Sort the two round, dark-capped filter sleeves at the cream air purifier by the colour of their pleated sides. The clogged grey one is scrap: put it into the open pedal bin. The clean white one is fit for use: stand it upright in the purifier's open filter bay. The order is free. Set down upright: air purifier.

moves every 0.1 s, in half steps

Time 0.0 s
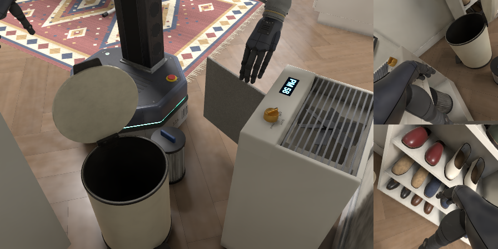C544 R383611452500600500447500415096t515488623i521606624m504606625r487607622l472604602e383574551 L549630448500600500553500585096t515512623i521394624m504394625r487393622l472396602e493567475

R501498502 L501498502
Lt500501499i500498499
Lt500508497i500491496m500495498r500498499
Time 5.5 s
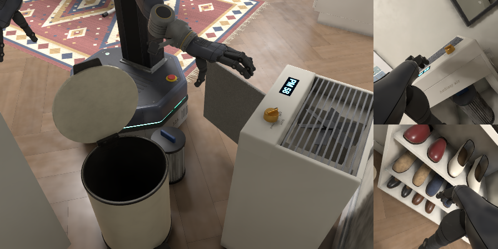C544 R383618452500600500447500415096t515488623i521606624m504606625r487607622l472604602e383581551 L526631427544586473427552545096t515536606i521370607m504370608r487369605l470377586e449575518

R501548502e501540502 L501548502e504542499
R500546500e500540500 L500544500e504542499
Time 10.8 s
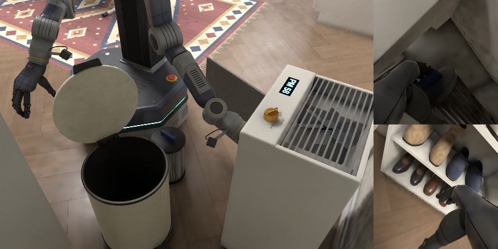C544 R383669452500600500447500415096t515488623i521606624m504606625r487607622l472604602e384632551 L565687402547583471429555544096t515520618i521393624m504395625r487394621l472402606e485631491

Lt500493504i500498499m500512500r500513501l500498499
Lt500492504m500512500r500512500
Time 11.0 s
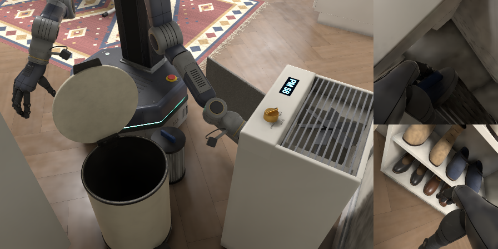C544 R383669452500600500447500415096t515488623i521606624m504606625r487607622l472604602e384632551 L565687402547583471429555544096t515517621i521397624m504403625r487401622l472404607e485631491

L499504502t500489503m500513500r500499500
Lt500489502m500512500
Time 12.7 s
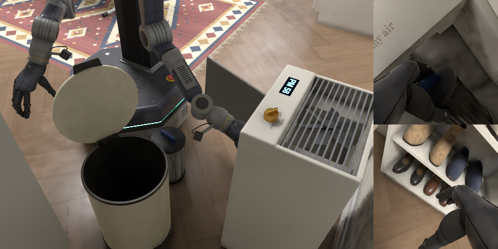C544 R383669452500600500447500415096t515488623i521606624m504606625r487607622l472604602e384632551 L557685407550580469431559542074t516495626i521400625m504411626r488407622l472400605e476632498

L427488549493500491500t499476498i500510503m500518497r500503500l500499500
L424496556495502497500t499475497i500509502m501518497r500504500l500494497
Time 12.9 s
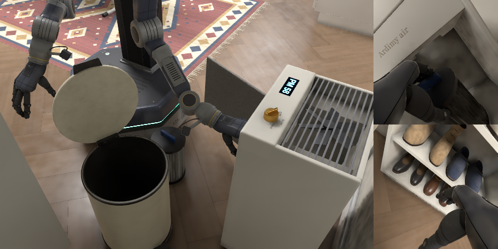C544 R383669452500600500447500415096t515488623i521606624m504606625r487607622l472604602e384632551 L546684414553578467433562541071t516494625i521403627m503414626r488410622l472400604e468632504

L427498558499502502500t499473497i500509502m501518497r500504500l500494497
L434496554501500504500t499471496i499509502m501517497r500504500l500497498
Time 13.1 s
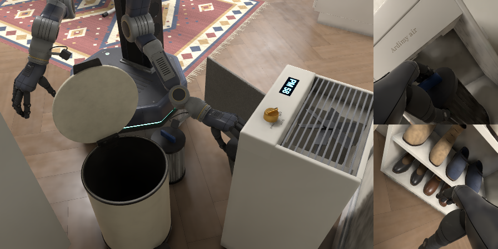C544 R383669452500600500447500415096t515488623i521606624m504606625r487607622l472604602e384632551 L538684420551579466432561541070t516494625i521404627m504414626r488411622l472395602e460631510

L442494547503500503500t500469496i499509502r500504500l500501500
L455492539503500503500t500467496i499511502r500504500l500501500
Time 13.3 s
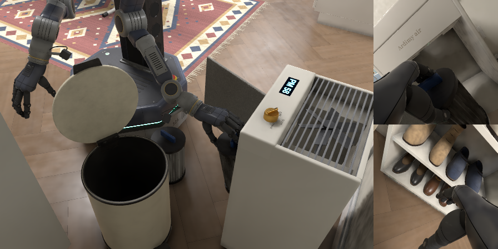C544 R383669452500600500447500415096t515488623i521606624m504606625r487607622l472604602e384632551 L534684424550580467432560542071t515495625i521403627m503415626r488412622l472396602e454629514

L467492530l500498499
L482494517
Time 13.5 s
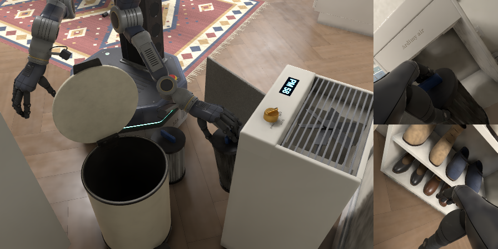C544 R383669452500600500447500415096t515488623i521606624m504606625r487607622l472604602e384632551 L529683428549581468431559542071t515495625i521403627m503416626r487413622l472395602e450627517

L493498506500500500500
L500498500t500466495i500510502r500502500l500501501
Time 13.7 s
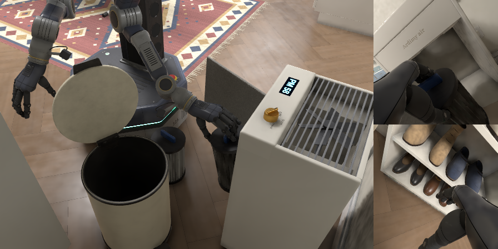C544 R383669452500600500447500415096t515488623i521606624m504606625r487607622l472604602e384632551 L529684428549581468431558542071t515495625i521403627m503416626r487413622l472394601e449627518

hold
L500494500499502498500
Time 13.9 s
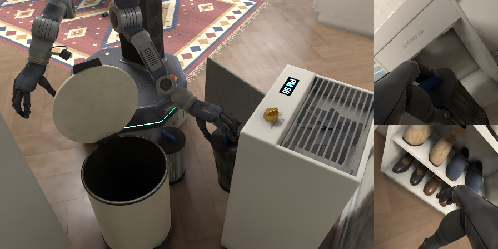C544 R383669452500600500447500415096t515488623i521606624m504606625r487607622l472604602e384632551 L529683428549581468431558542071t515495625i521403627m503415626r487413622l472395602e449627518

L493472498499512498500l500502501
L484448496502524499500
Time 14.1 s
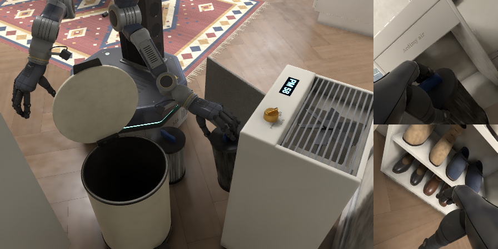C544 R383669452500600500447500415096t515488623i521606624m504606625r487607622l472604602e384632551 L528680427547581465434559547071t515495625i521403627m503415626r487413622l472397603e449626519

L477424492504538501500i499509502l500502501
L472406489502548501500l500503502
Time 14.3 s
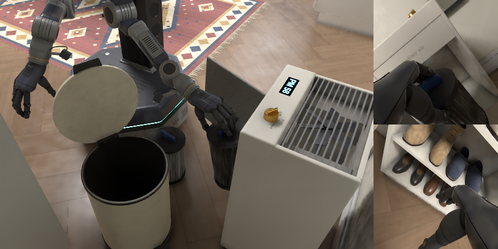C544 R383669452500600500447500415096t515488623i521606624m504606625r487607622l472604602e384632551 L526674427542582462439557555071t515495625i521403627m503415626r487413622l473399604e444624521

L467394486502552499500
L465396487504552499500l499502501e486496494
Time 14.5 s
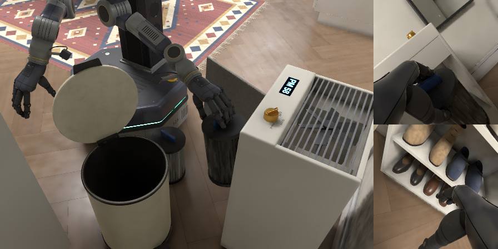C544 R383669452500600500447500415096t515488623i521606624m504606625r487607622l472604602e384632551 L521660425532583454455556569071t515495625i521403627m503415626r487413622l473401605e440622520

L463398485504552501500e514508498
L460400482503552503500e533518491
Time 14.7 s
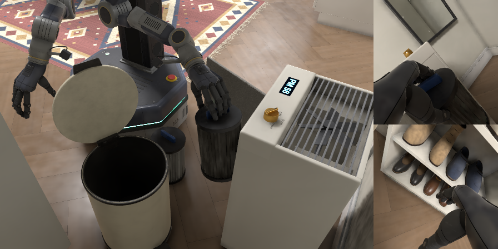C544 R383669452500600500447500415096t515488623i521606624m504606625r487607622l472604602e384633551 L516649423522584451469554578071t515495625i521403627m503415626r487413622l472402606e441623520

L455402479503552503500e546524479
L450406478502554501500
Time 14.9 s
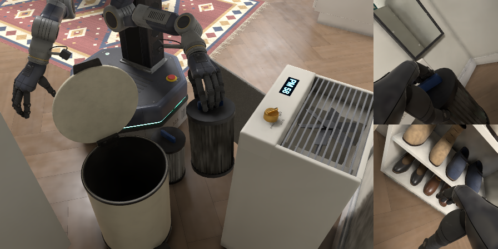C544 R383669452500600500447500415096t515488623i521606624m504606625r487607622l472604602e384632551 L511639420511585449484552584071t515495625i521403627m503415626r487413622l472402606e445625518

L444412476503554503500
L432420471504552505500
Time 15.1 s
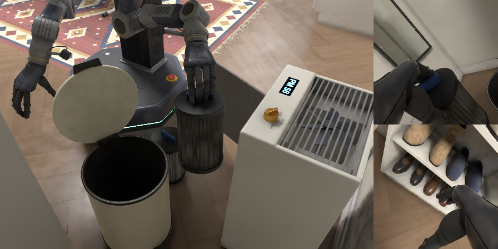C544 R383669452500600500447500415096t515488623i521606624m504606625r487607622l472604602e384632551 L504630418500586449501551586071t515495625i521403627m503415626r487413622l472402606e453629514

L412438466507550509500i499508502l500499500
L394460461507548510500
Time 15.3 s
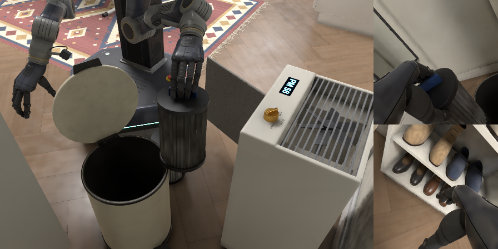C544 R383669452500600500447500415096t515488623i521606624m504606625r487607622l472604602e384632551 L496625415491587452512549587071t515495625i521403627m503415626r487413622l472402606e461631509

L386482457510546512500
L388504456513544509500t499466496r500504500l500502501
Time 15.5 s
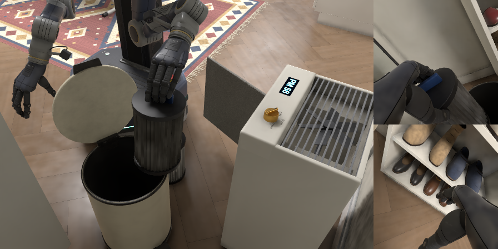C544 R383669452500600500447500415096t515488623i521606624m504606625r487607622l472604602e384632551 L480624409477589461529545585071t516495625i520403627m503415626r487412622l472403606e467632505

L399538457514542505500
L414570458515542500500l500502501
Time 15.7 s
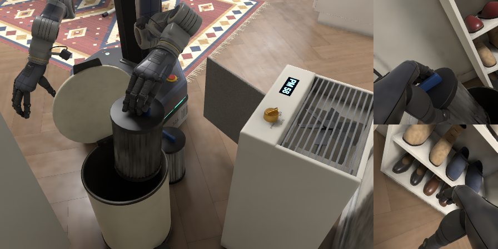C544 R383669452500600500447500415096t515488623i521606624m504606625r487607622l472604602e384632551 L469630405471591471542540582071t515495625i520403627m503415626r487412622l472404607e471633501

L441596460515540496500
L466612466514538492500
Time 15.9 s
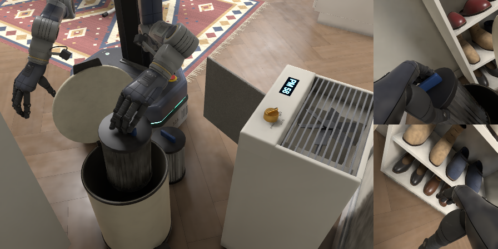C544 R383669452500600500447500415096t515488623i521606624m504606625r487607622l472604602e384632551 L464641401470593481555533577071t515495625i520403627m503415626r487412622l472405607e475632497

L479620475511536489500i500507501l500502501
L483622482509534487500e526494468
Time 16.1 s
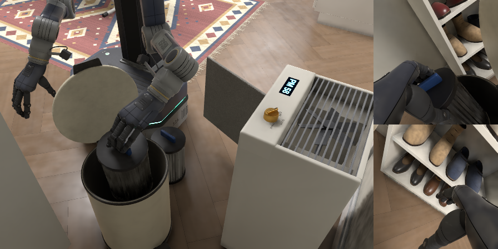C544 R383669452500600500447500415096t515488623i521606624m504606625r487607622l472604602e384632551 L462655399472595490567527570070t515494625i520404627m503415626r487412622l472406607e478632492

L483624490506532486500e525494470
L482624497502530485500t499467495m502517496l500502501
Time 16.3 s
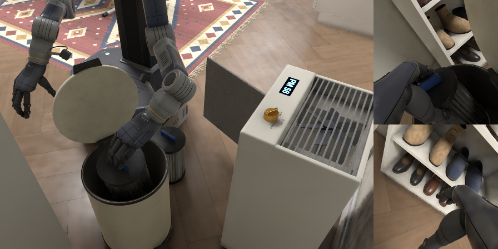C544 R383669452500600500447500415096t515488623i521606624m504606625r487607622l472604602e384632551 L460669398476597496576521561070t515494625i520404627m503414626r487412622l472406607e481631489

L480624501500530485500
L478620504500528485500
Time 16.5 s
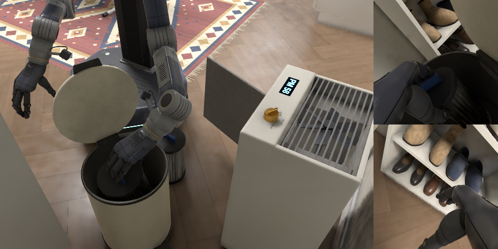C544 R383669452500600500447500415096t515488623i521606624m504606625r487607622l472604602e384632551 L458684398481598499584517552070t516494625i521404627m504414626r487412622l472406608e482631486

L481602505499524488500
L485580506497518490500
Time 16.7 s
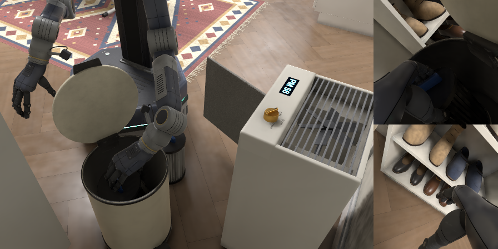C544 R383669452500600500447500415096t515488623i521606624m504606625r487607622l472604602e384632551 L456695399485599501589513544070t516494625i521404627m504414626r487412622l472406608e483630481

L488558503496514493500
L490542503498510494500
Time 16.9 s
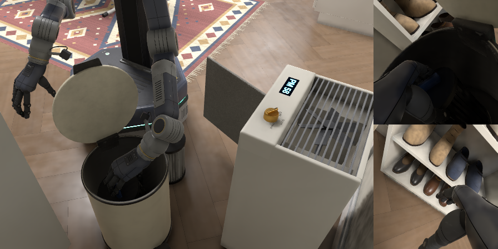C544 R383669452500600500447500415096t515488623i521606624m504606625r487607622l472604602e384632551 L455701399488599500591511540070t516494625i521404627m504414626r487412622l472406608e483629479

L493534504498508494500
L495530504496506495500
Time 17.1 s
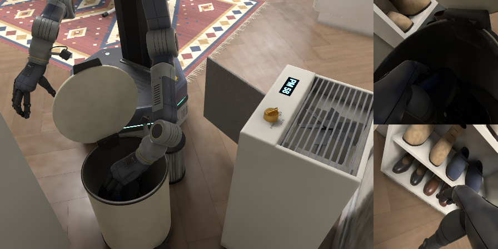C544 R383669452500600500447500415096t515488623i521606624m504606625r487607622l472604602e384632551 L454705399490599500592509537070t516494625i521404627m504414626r487412622l472406608e483628476

L496516501498504499500
Lt498468495r501504500l500503501
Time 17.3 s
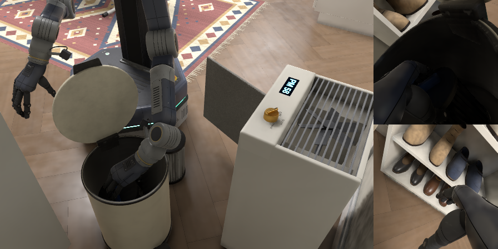C544 R383669452500600500447500415096t515488623i521606624m504606625r487607622l472604602e384632551 L454707399490599500593509536070t516494625i521404627m504414626r487412622l472406608e483628475

L500496500500500500500
hold
L501498502t498475498i500504501m501513498r500503500l500501500
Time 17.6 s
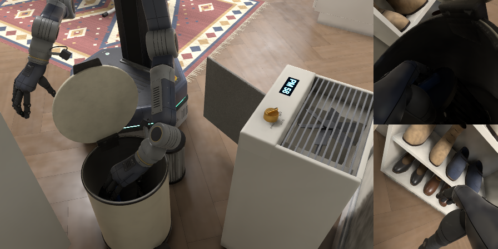C544 R383669452500600500447500415096t515488623i521606624m504606625r487607622l472604602e384632551 L454707399490600500593509536070t516494625i521404627m504414626r488412622l472407608e483628475

Lt499492500i500501500m500505499r500501500
Lt500501500i500499500m500499500r500499500
L500496500t500502500i500498500m500498500r500498500l501500500
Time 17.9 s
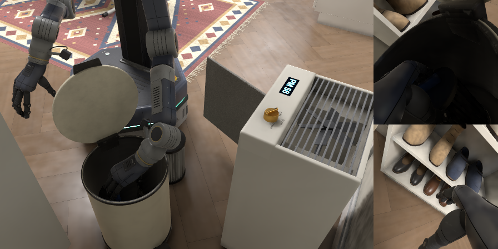C544 R383669452500600500447500415096t515488623i521606624m504606625r487607622l472604602e384632551 L454707399490600500593509536072t516496625i521403627m504414626r488411622l472407607e483628475

Lt500502500i500497500m500496500r500496500l500499500
Lt500503500i500497499m500495500r500495500l500497499
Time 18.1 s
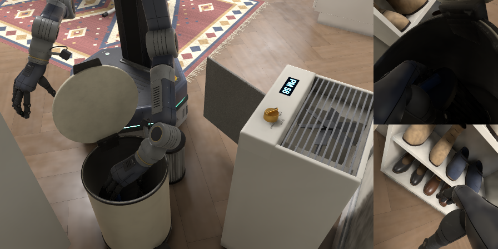C544 R383669452500600500447500415096t515488623i521606624m504606625r487607622l472604602e384632551 L454706399490600500593509536076t516498625i521401626m504412626r488410622l473406607e483628475

Lt500514498i500488494m500484499r500487500l499489495
Lt500524494i500473484m500477496r500483497l500487493
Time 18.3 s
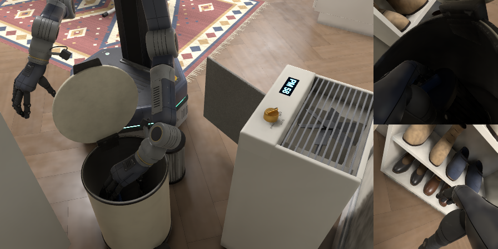C544 R383669452500600500447500415096t515488623i521606624m504606625r487607622l472604602e384632551 L454706399490600500593509536080t516500625i521401626m504409626r488407622l472405607e483628475

Lt500524491i500472483m500477493r500482495l500483489
Lt500519489i500485489m500484493l500489492
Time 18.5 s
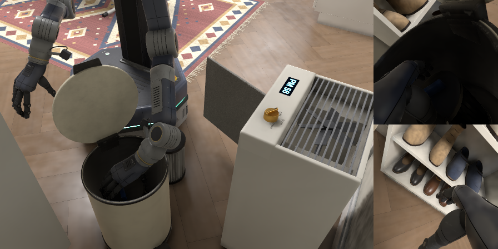C544 R383669452500600500447500415096t515488623i521606624m504606625r487607622l472604602e384632551 L454706399490600500593509536096t516520620i521379615m504389623r488392620l472393600e483628475

Lt501513490i500497497r500489495
Lt498506493i500504503l499496497
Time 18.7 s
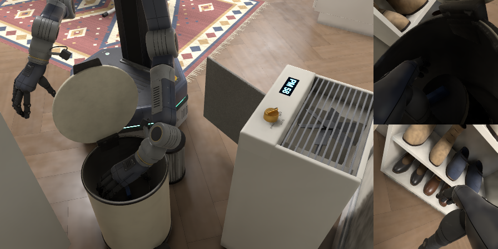C544 R383669452500600500447500415096t515488623i521606624m504606625r487607622l472604602e384632551 L454706399490600500593509536096t516530613i521375611m504382619r488386617l473389598e483628475

Li500506504l499497497
Lt498495504i500506505r500499499l499496497
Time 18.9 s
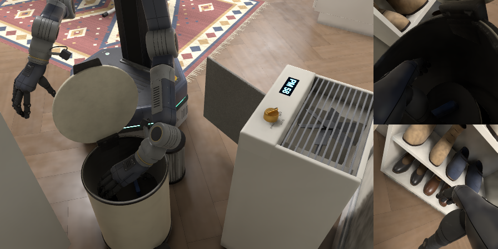C544 R383669452500600500447500415096t515488623i521606624m504606625r487607622l472604602e384632551 L454706399490600500593509536096t515532609i521378614m504381618r488381615l472387596e483628475

Lt500493506
hold
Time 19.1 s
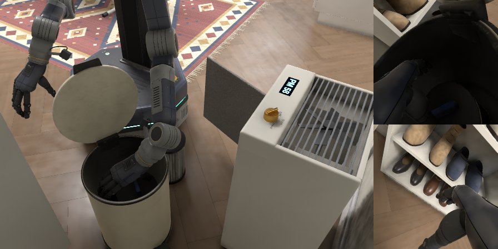C544 R383669452500600500447500415096t515488623i521606624m504606625r487607622l472604602e384632551 L454706399490600500593509536096t514528614i521381617m504381618r488381615l472385594e483628475

hold
Lt500498501
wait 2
